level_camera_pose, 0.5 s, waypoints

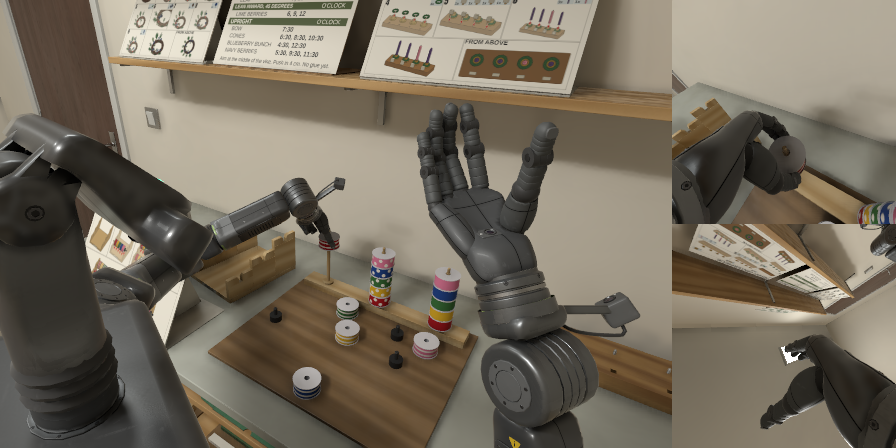R 147 72 362, -10 -99 2, -27 5 96, 96, tips 15 -12 123, 21 106 124, 4 106 125, -13 107 122, -28 104 102. L -9 515 980, 42 90 11, 26 -1 -97, 53, tips 15 -11 124, 24 -78 125, 7 -79 125, -10 -43 56, -22 -42 51. Base. Camera 692, 1 43 90, 100 -2 0
R537518341490401502473505596096t500500500i500500500m500500500r500500500l500500500 L498629495542590511526499403053t500500500i500500500m500500500r500500500l500500500 B500500500

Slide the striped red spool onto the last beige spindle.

L498653495542590511526499403038t501487499i499506499m500507499r500501500
